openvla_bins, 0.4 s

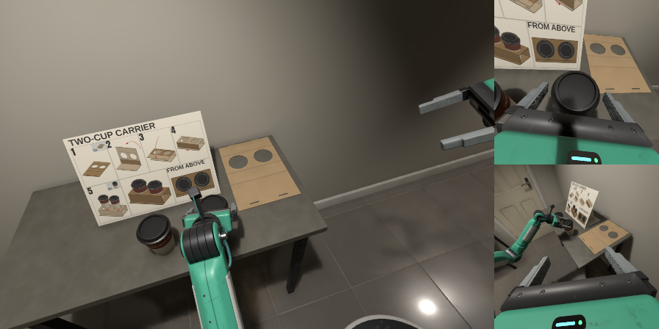R 383 -82 481, -83 28 48, 15 -71 69, 110. L -100 131 692, -4 -13 99, 99 -11 3, 110. Base. Camera 689, -6 -70 -71

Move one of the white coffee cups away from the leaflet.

128 128 128 128 128 128 255 127 125 147 128 128 128 255 128 128 128
